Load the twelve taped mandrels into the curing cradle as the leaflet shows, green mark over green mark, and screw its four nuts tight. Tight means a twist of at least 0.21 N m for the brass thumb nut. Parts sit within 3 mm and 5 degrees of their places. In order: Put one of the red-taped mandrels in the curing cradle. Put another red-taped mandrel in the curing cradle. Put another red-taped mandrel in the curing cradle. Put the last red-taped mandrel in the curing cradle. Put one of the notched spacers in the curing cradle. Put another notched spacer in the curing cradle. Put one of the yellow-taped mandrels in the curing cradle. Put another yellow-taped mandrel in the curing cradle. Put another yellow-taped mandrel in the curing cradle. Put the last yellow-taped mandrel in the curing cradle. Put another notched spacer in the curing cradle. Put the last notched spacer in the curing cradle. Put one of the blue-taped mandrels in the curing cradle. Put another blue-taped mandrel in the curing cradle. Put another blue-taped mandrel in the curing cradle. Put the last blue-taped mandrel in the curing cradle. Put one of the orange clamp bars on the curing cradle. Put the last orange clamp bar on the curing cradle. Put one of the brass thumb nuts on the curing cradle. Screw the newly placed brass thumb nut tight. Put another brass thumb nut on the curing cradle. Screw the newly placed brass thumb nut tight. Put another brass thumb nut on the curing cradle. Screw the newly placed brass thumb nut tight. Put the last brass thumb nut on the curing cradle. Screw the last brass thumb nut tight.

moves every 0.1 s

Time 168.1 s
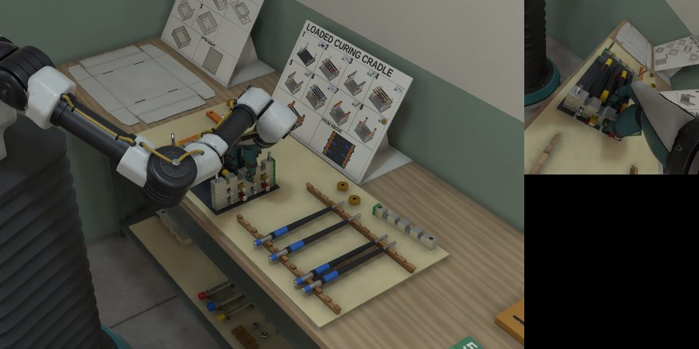C536 R487764610497600499442500581021t515528624i523564625m507564625r490543556l478542551e452710534

Rm500503500
Ri500503500m500503500r500499502l501498502
Rr500498506l500499503
Rr500499504l501498506
Rr500499503l500499503
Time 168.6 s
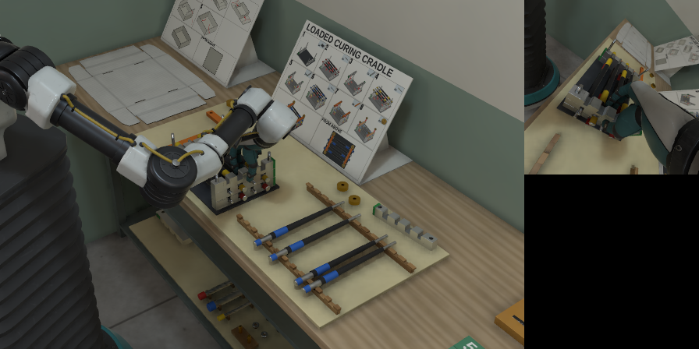C536 R487764610497600499442500581026t515526624i524567625m507567625r490541561l478540554e452710534

Rr500500502l501498503
Rl501499503
Rr500500502
R498494500t500497500i500503500m500503500r500500502l500500502
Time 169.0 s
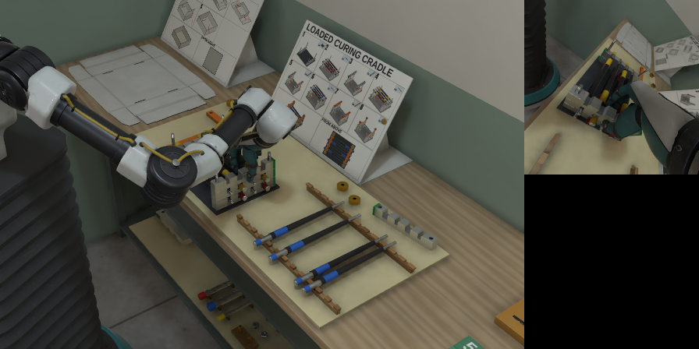C536 R487764610497600499442500581026t515526624i524568625m507568625r490541563l479539558e452710534

R498487500r500500502
R499477500r500500502
R499467500501500499500
R499464500501500498500
